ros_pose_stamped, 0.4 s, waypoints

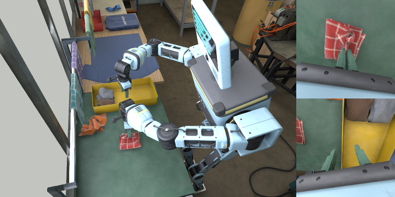R 502 -305 155, 1 1 -100, 28 -96 0, 50. L 516 -65 45, 3 26 -97, -11 -96 -26, 5. Base. Camera 564 574 1086, -16 -64 -75, -97 22 2
right_pose: {position: {x: 0.5021, y: -0.3052, z: 0.1545}, orientation: {x: -0.990, y: -0.139, z: -0.008, w: 0.003}}
right_gripper: {position: 0.0498}
left_pose: {position: {x: 0.5160, y: -0.0650, z: 0.0447}, orientation: {x: -0.990, y: 0.056, z: -0.005, w: 0.130}}
left_gripper: {position: 0.0049}
base: {forward: 0.0000, left: 0.0000, turn_left: 0.000}

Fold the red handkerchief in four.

right_pose: {position: {x: 0.5021, y: -0.3051, z: 0.1544}, orientation: {x: -0.990, y: -0.139, z: -0.008, w: 0.004}}
left_pose: {position: {x: 0.5141, y: -0.0737, z: 0.0325}, orientation: {x: -0.989, y: 0.056, z: -0.008, w: 0.140}}
left_gripper: {position: 0.0066}
base: {forward: 0.0002, left: 0.0001, turn_left: 0.000}
